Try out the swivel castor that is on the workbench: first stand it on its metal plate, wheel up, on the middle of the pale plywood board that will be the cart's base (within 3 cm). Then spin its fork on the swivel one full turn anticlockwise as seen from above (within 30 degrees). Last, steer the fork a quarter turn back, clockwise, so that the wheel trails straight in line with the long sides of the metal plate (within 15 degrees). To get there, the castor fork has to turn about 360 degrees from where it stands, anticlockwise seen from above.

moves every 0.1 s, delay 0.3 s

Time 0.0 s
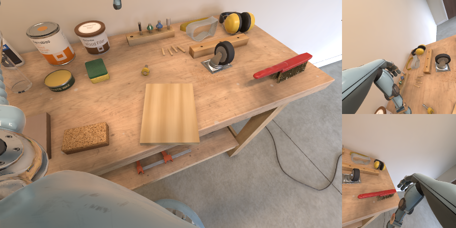C556 R590536320500600500539500592108t516523626i525655627m507655627r489656622l472656603e622526237 L478533362500600500461500408108t516477626i525345627m507345627r489344622l472344603e409537313

hold
L502501501500501500500
L511504505500504499500
L527509511501509497500e509507507
L544515517502514495500e514509510
L559519520503518493500e520512513
L570523521505521491500e526514515
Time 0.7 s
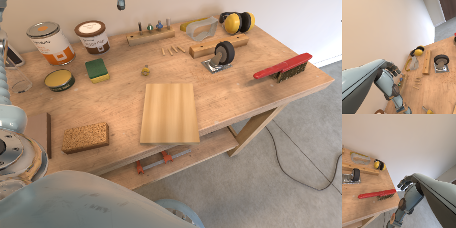C556 R590536320500600500539500592108t516523626i525655627m507655627r489656622l472656603e622526237 L484535365502600500455501411108t516477626i525345627m507345627r489344622l472344603e411539314

L577527518507522491500e528515515
L578529512509521491500e530515514
L574528506510519491500e530514512
L565525501510516492500e526511509
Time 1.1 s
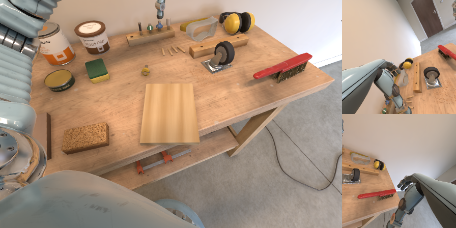C556 R590536320500600500539500592108t516523626i525655627m507655627r489656622l472656603e622526237 L514545374512599504431511429108t516477626i525345627m507345627r489344622l472344603e422544321

L551521498509513493500e522509507
L535514497507509495500e515507504
L519508498505505497500e509504502
R500499499 L507502499
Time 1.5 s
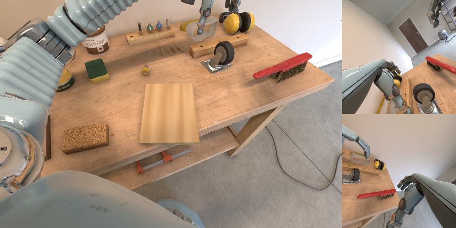C556 R590536320500600500539500592108t516523626i525655627m507655627r489656622l472656603e622526237 L542556375524596512417527450108t516477626i525345627m507345627r489344622l472344603e434548326

hold
hold
L499505500t500498500i500502500m500502500r500502500l500501501
L499513500t500492502i500512500m500512500r500512500l500508503
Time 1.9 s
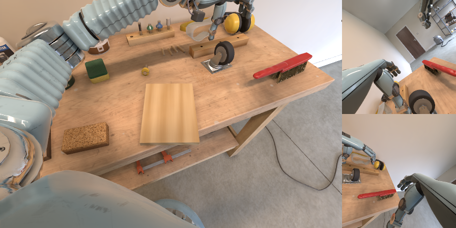C556 R590536320500600500539500592108t516523626i525655627m507655627r489656622l472656603e622526237 L547558375527595515416531455108t516477626i525345627m507345627r489344622l472344603e437549326

L500522500t500490502i500512500m500512500r500512500l500509503
R499500500 L500530500500499500500t500489500i500512500m500512500r500512500l500511501
L500534500t500488500i500512500m500512500r500512500l500511499
L500536499t500490499i500511500m500511500r500511500l500511499
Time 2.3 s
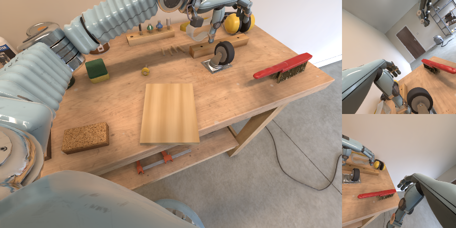C556 R591536320500600500539500592108t516523626i525655627m507655627r489656622l472656603e622526237 L547564375527595515416531455100t516471628i525355627m506355627r489354622l472352607e436552325

L500533499t500492499i500505500m500505500r500505500l500504500
L499529500t500494499i500503500m500503500r500503500l500502500
L500521500t500496500m500502500l500501500
L500514499t500501500i500501500m500501500
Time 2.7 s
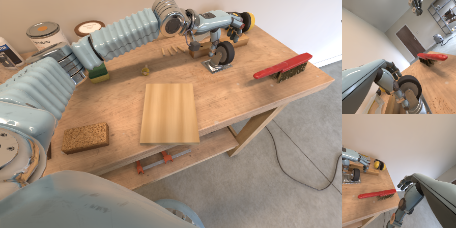C556 R590536320500600500539500592108t516523626i525655627m507655627r489656622l472656603e622526237 L547579375527595515416531454075t516459628i525367627m506367627r489366622l473364606e435560322

L500507500t500497500i500503500m500502500
Li500501500m500501500
Lt500496500i500502500
Lt500499500i500499500
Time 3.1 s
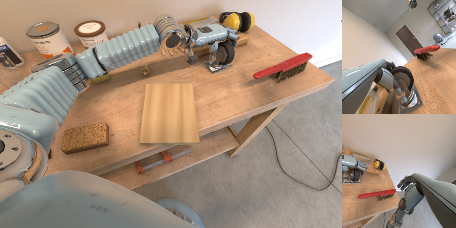C556 R590536320500600500539500592108t516523626i525655627m507655627r489656622l472656603e622526237 L547586375527595515417531455071t516457628i525369627m506368627r489368622l473365606e436564321

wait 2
Lt500495500i500505500m500505500r500505500l500505500
hold
Li500505500m500505500r500505500l500505500
Lt500495500i500505500m500505500r500505500l500505500
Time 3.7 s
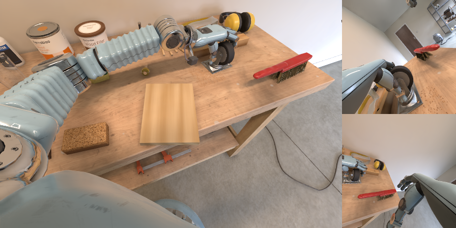C556 R590536320500600500539500592108t516523626i525655627m507655627r489656622l472656603e622526237 L547586375527595515417531454066t516453628i525370627m506370627r489369622l473367606e436564321

Lt500495500i500505500m500505500r500505500l500505500
Li500505500m500505500r500505500l500505500
Lt500496500i500505500m500505500r500505500l500505500
Lt500496499i500505500m500505500r500505500l500505500
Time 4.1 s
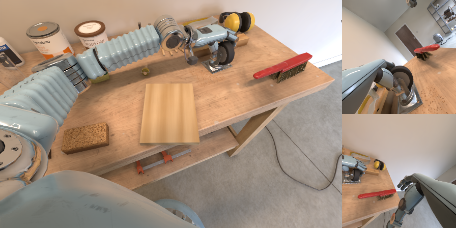C556 R590536320500600500539500592108t516523626i525655627m507655627r489656622l472656603e622526237 L547585375527595515417531454052t516446628i525377627m506377627r489376622l473374606e436564321

Lt500496499i500505500m500505500r500505500l500505500
Lt500496499i500505500m500505500r500505500l500505500
Lt500495499i500505500m500505500r500505500l500505500
Lt500497500i500502500m500501500r500506500l500505500
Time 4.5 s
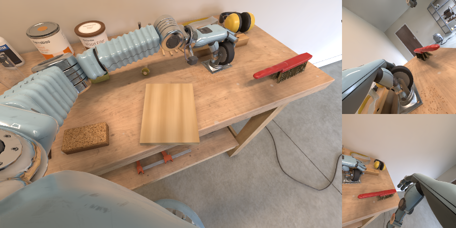C556 R590536320500600500539500592108t516523626i525655627m507655627r489656622l472656603e622526237 L547585375527595515417531454041t516441627i525383627m506383627r489382622l473380606e436564321

Lt500492499i499506499m500502499
Lt500485499i499510499m500505499
L499495499t500483498i499512498m500506499r500503500
L500487499t501483497i499513498m500508499l500502500
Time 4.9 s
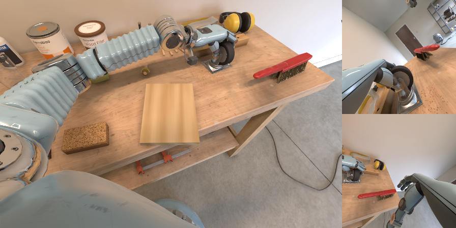C556 R590536320500600500539500592108t516523626i525655627m507655627r489656622l472656603e622526237 L547586375527595515417531455037t517438627i525385627m506385627r489388622l473386606e436564321

R500499499 L499476498t501481496i499516497m500511498l500505500
L495467494r500503499
L492468490500501499500
L490477487
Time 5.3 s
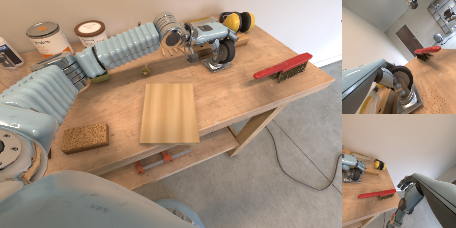C556 R590536320500600500539500592108t516523626i525655627m507655627r489656622l472656603e622526237 L547581375527595515417531454034t516435627i525385627m506385627r489388623l473388606e435562322

L492489489
L496495495
hold
hold
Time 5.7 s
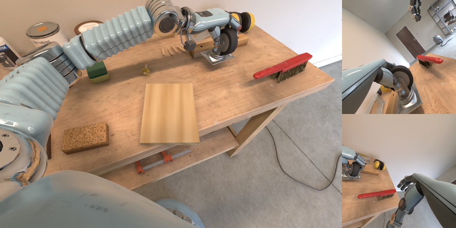C556 R590536320500600500539500592108t516523626i525655627m507655627r489656622l472656603e622526237 L544572370528595515416532455033t516435627i525386628m506385627r489388622l473391606e431558322

L494498494500502500500
L488497486500505500500
L480497476500509500500
L473497468500512500500
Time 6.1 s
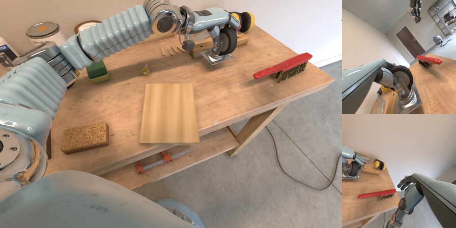C556 R590536320500600500539500592108t516523626i525655627m507655627r489656622l472656603e622526237 L543571369528595514416531456033t516435627i525386628m506385627r489388622l473391606e429557321

L469496463500514500500
L467496461499516501500
L467497460499516501500
L467498460499516500500
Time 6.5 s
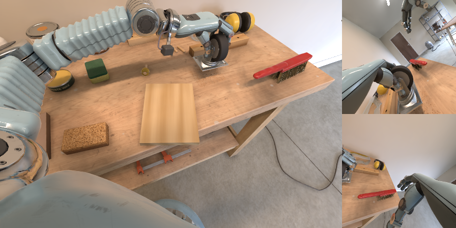C556 R590536320500600500539500592108t516523626i525655627m507655627r489656622l472656603e622526237 L532571356530595510410532471033t516435627i525386628m506385627r489388622l473391606e416552315

L466499460499516500500
L466499460499516500500
L467500459499516501500
L468502460499516501500
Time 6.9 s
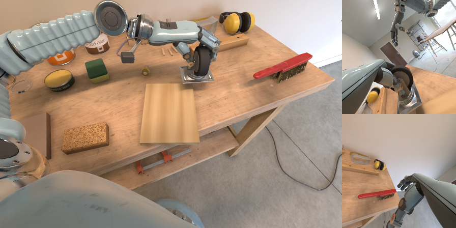C556 R590536320500600500539500592108t516523626i525655627m507655627r489656622l472656603e622526237 L518570339531595503405531492033t516435627i525386628m506385627r489388622l473391606e402549304

L470506464499515501500e484504477
L474511468499513500500e488506479
L482517478499509500500
L489520487
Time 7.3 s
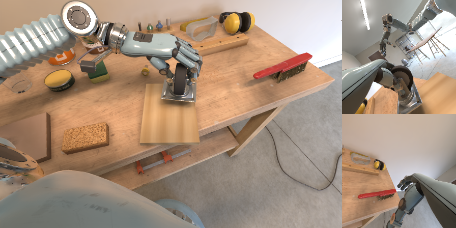C556 R590536320500600500539500592108t516523626i525655627m507655627r489656622l472656603e622526237 L504571322531595496406531514033t516435627i525386628m506385627r489388622l473391606e394551293

L495518494
L498512498
hold
Lt502481496i498516497
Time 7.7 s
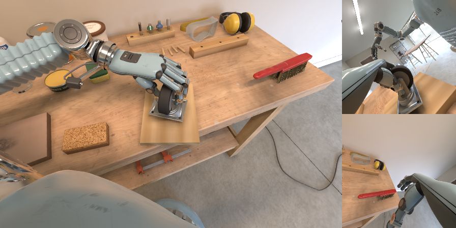C556 R590536320500600500539500592108t516523626i525655627m507655627r489656622l472656603e622526237 L499580315531595493407531521033t516435627i525386628m506385627r489388622l473391606e391556287

L500499499
L500500499500500501500
hold
hold
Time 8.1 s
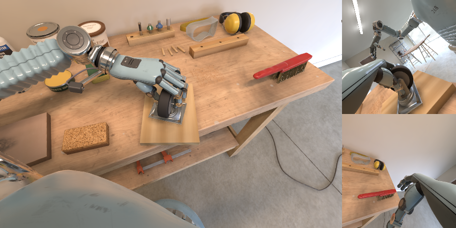C556 R590536320500600500539500592108t516523626i525655627m507655627r489656622l472656603e622526237 L499581315530595493407531521033t516435627i525385628m506385627r489389622l473391606e392557287

Lt501486498i499512498m500508499
Lt500495500i500504500m500503500r500501500
Lt500501500i500499500m500499500r500499500l500499500
Lt500503500i500497500m500497500r500496500l500496500
L500500500t500504500i500495500m500495500r500494500l500494500
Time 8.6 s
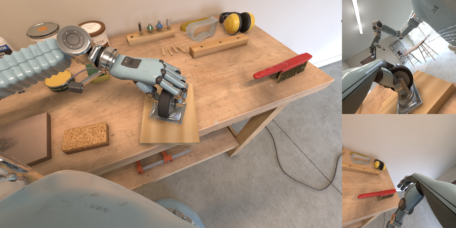C556 R590536320500600500539500592108t516523626i525655627m507655627r489656622l472656603e622526237 L499581315530595493407531521034t516436627i525385628m506385627r489389622l473391606e392556287

Lt500516500i500484499m500486500r500482500l500478500
Lt500518500m500486499l500482500
Lt500513500i500491499m500491499
Lt500504500i500499500l500494499
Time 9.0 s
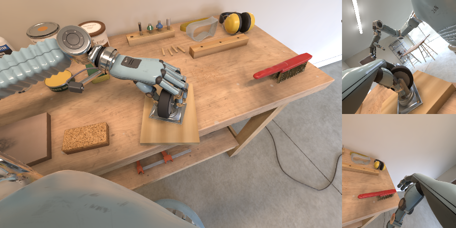C556 R590536320500600500539500592108t516523626i525655627m507655627r489656622l472656603e622526237 L498581315530595493407531521042t516440627i525381628m506381628r489384623l473386606e392556287

Ll500496500
L500499500t500499500
L500492500
L500482499
L501471499501500503500e498475508
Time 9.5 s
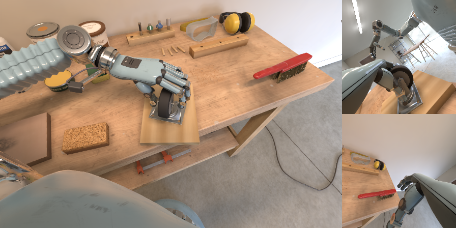C556 R590536320500600500539500592108t516523626i525655627m507655627r489656622l472656603e622526237 L498581315530595493407530521067t516453628i525369627m506369627r489369622l473366606e392556287

L502462499502500507500e499460513
L502458499503500512500
L501458499504501516500
L494461501504500517500
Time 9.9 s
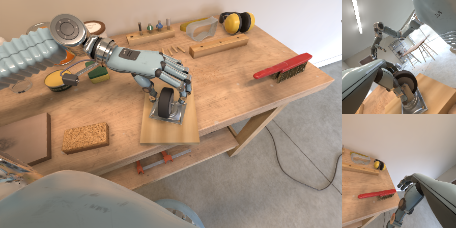C556 R590535320500600500539500592108t516523626i525655627m507655627r489656622l472656603e622526237 L499572315526596494406527521067t517453628i525370627m506369627r489369622l473366606e391545290

L484467504504500516500
L473478506504500516500
L466489508503500517500e501471492
L463495509503500517500
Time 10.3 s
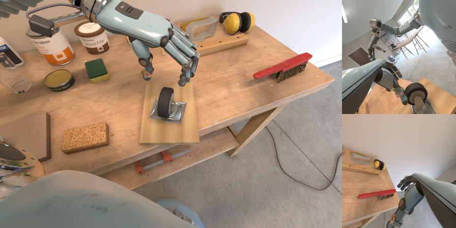C556 R590536320500600500539500592108t516523626i525655627m507655627r489656622l472656603e622526237 L496554316503600500403503522067t517453628i525370627m506369627r489369622l473366606e394524295

L464498509504500517500
L471500507503500514500
L479501505502500510500
L489500502
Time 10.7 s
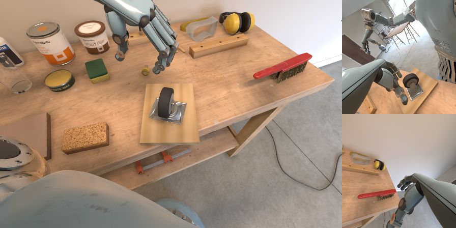C556 R590536320500600500539500592108t516523626i525655627m507655627r489656622l472656603e622526237 L480549320478597505405478522067t517453628i525370627m506369627r489369622l473366606e395513292

L496500500501501502500
hold
L500501500500500500500
hold
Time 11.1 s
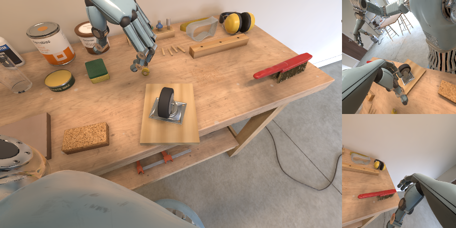C556 R590536320500600500539500592108t516523626i525655627m507655627r489656622l472656603e622526237 L472549322467594507408466521067t517453628i525370627m506369627r489369622l473366606e395511291

hold
hold
Lt516490500i500488500m500495502r500499500
Lt545467490i502466495m500471503r499487501l499496499
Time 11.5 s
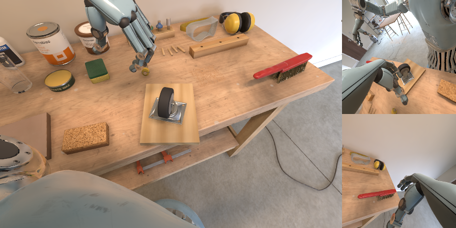C556 R590536320500600500539500592108t516523626i525655627m507655627r489656622l472656603e622526237 L472549322466594508409466521067t517453628i525370627m506369627r489369622l473366606e395511290

Lt556444469i503443477m499438490r497461497l495488496
Lt538432447i503443464m498434478r494443482l489473489
Lt501439443i502462467m498447464r493443467l485465474
Lt484461462i501486484m499476477r495467475l488473476
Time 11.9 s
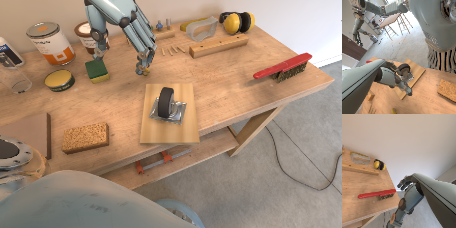C556 R590536320500600500539500592108t516523626i525655627m507655627r489656622l472656603e622526237 L472549322466594508409466521070t561423619i527334622m506337630r488353624l471361605e395511290

Lt486484486i501496493r498490490l495492490
Lt494498501i501502503m500506508l499500500
Lt494505511i502513518m500557540r501530526l501509511
Lt487510517i503521526m501624526r506600532l508556530
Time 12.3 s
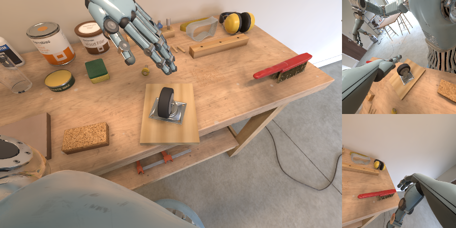C556 R590536320500600500539500592108t516523626i525655627m507655627r489656622l472656603e622526237 L472549322466594508408466521054t563363563i529298591m505286598r481298595l456326580e395511290

Lt478515518i503525526m501637464r509635484l519603508
Lt480513512i502517516m501590433r508606444l520600465
Li500512510r503543438l518555444
Lt494504503i499510507l507512462
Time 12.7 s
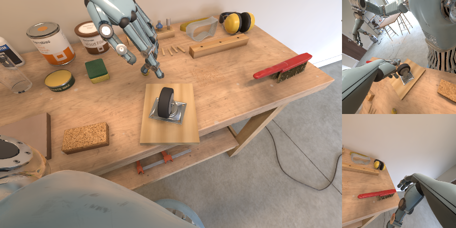C556 R590536320500600500539500592108t516523626i525655627m507655627r489656622l472656603e622526237 L472549322466594508409465521000t550372580i532317615m506410624r487399627l461388613e395511290

Lt497502501m500499496r500500491l501501492
L500501499t498501501m500500498r500500497l500500498
L501508498t499501501r500500497l500500498
L501516498t499500500e500483487
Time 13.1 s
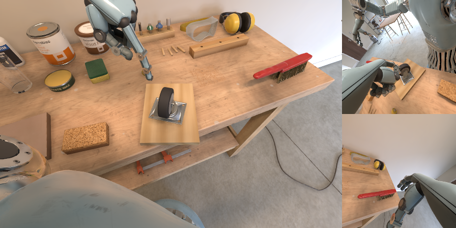C556 R590536320500600500539500592108t516523626i525655627m507655627r489656622l472656603e622526237 L472549322466594508409466521000t536380586i532332626m506438570r491442565l479442558e395511290

L501524498r500500499e502476485
L501529497e502482489
L503526496t500500499e501492494
L505522492
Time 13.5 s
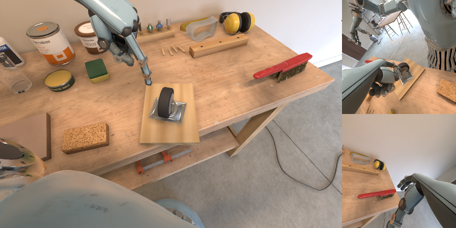C556 R590536320500600500539500592108t516523626i525655627m507655627r489656622l472656603e622526237 L472556321466594507409465521000t534381586i532333627m506438569r491442562l478442557e395505286

L509513488
L514504485
L521500487e497543527
L527500491
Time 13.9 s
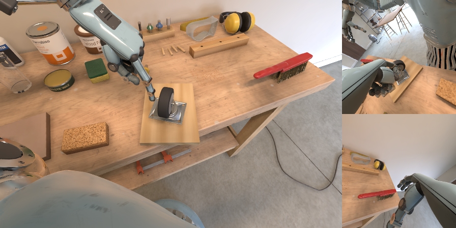C556 R590535320500600500539500592108t516523626i525655627m507655627r489656622l472656603e622526237 L475565318466594508409465521000t534381585i532333627m506438569r491442562l478442556e395503285

L531500500
L531499507
L527499515
L521500522
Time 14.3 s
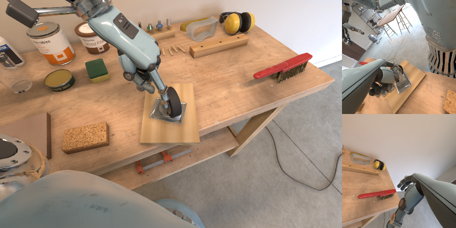C556 R590536320500600500539500592108t516523626i525655627m507655627r489656622l472656603e622526237 L486566314466594508409465521000t534381585i532333627m506438569r491442562l478442556e398524300

L512500528
L503500531
L493500530
L484499527
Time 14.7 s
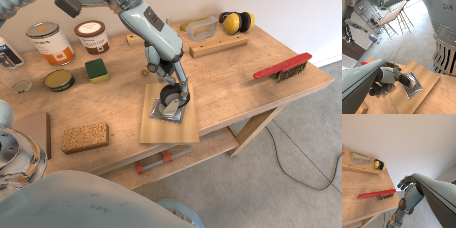C556 R590536320500600500539500592108t516523626i525655627m507655627r489656622l472656603e622526237 L495565323466594507409465521000t534381585i532333627m506438569r491442562l478442556e409532313

L477499520
L472500513
L469500504
L469499495
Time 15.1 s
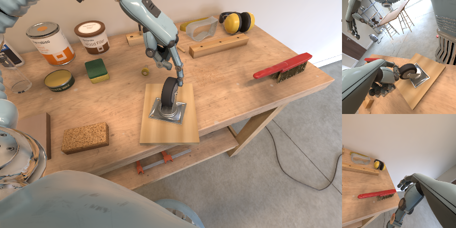C556 R590536320500600500539500592108t516523626i525655627m507655627r489656622l472656603e622526237 L489565335467594507408466521000t534381585i532333627m506438569r491442563l478442556e408533312

L473499485e476477470
L477500478e478466465
L485500472e484458464
L494499469e493447463
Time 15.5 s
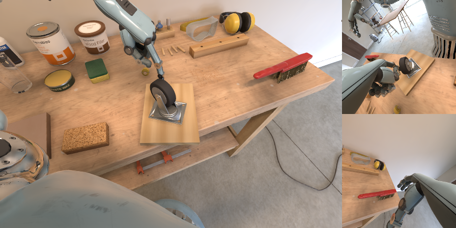C556 R590536320500600500539500592108t516523626i525655627m507655627r489656622l472656603e622526237 L476565334467594508408466521000t534381585i532333627m506438569r491442563l478442556e398526301

L502500471e501452471
R500500500 L508500476e504470483
L509500484
L508500490
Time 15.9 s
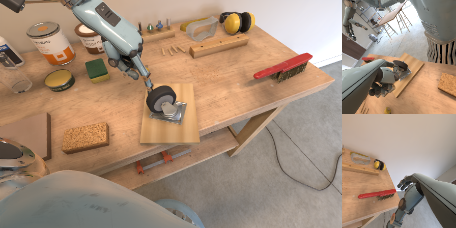C556 R590536320500600500539500592108t516523626i525655627m507655627r489656622l472656603e622526237 L473566321466594508409465521000t534381585i532333627m506438569r491442563l478442556e395506286

L505499495
hold
R500500499
L500500500
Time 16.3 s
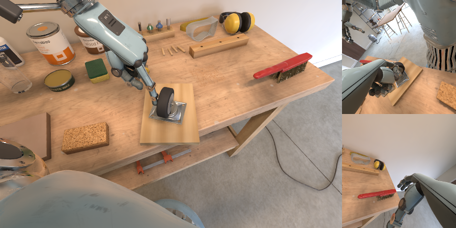C556 R590536320500600500539500592108t516523626i525655627m507655627r489656622l472656603e622526237 L476565316466594508409465521000t534381585i532333627m506438569r491442563l478442556e395504285

L500499500
L499493500
L499485501
L501479501
L504476502e497529519
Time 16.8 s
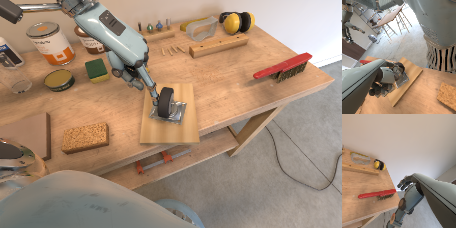C556 R590536320500600500539500592108t516523626i525655627m507655627r489656622l472656603e622526237 L476565316466594508408466521000t534381585i532333627m506438569r491442563l478442556e395503285

L513482501e503552539
L524491500
L530499498
L530504497
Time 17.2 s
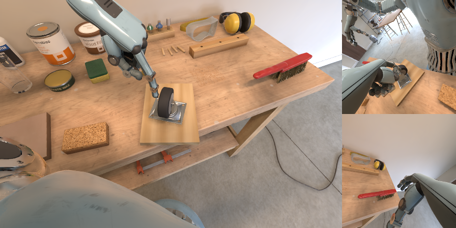C556 R590536320500600500539500592108t516523626i525655627m507655627r489656622l472656603e622526237 L477556317467594508408466521000t534381585i532333627m506438569r491442562l478442556e395514293

L521514497
L510523499
L499523497
L491518494500500499500
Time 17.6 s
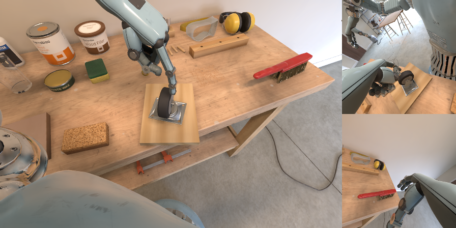C556 R590536320500600500539500592108t516523626i525655627m507655627r489656622l472656603e622526237 L489556316466594508409465521000t534381585i532333627m506438569r491442563l478442556e404526308

R500499499 L481510493
L473503495
L470500501e482453457
L472500509e495435456
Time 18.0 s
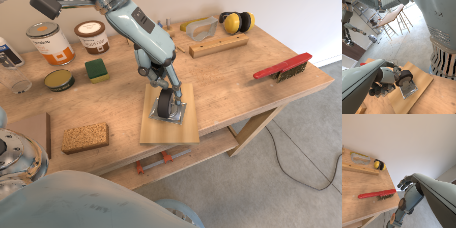C556 R590536320500600500539500592108t516523626i525655627m507655627r489656622l472656603e622526237 L488565315467594508408466521000t534381585i532333627m506438569r491442563l478442556e399525302

L478500514e504451471
L485499516e503482490
R499500501 L490500514
L493500511
